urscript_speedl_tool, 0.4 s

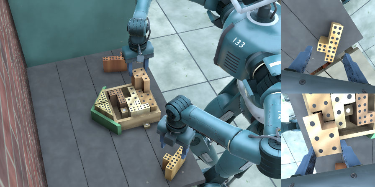R -7 1014 1073, 0 100 -1, -94 0 -33, 50. L 112 1028 714, 0 100 1, 83 1 -56, 67. Base. Camera 1147, 0 73 68, 100 0 0

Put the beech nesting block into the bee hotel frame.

speedl(in_tool([0.003, 0.003, 0.040, 0.00, 0.00, 0.00]), a=5) # right
rq_move(161) # right
speedl(in_tool([0.000, 0.000, 0.000, 0.00, 0.00, 0.00]), a=5) # left
rq_move(100) # left
set_base([0.000, 0.000, 0.000])
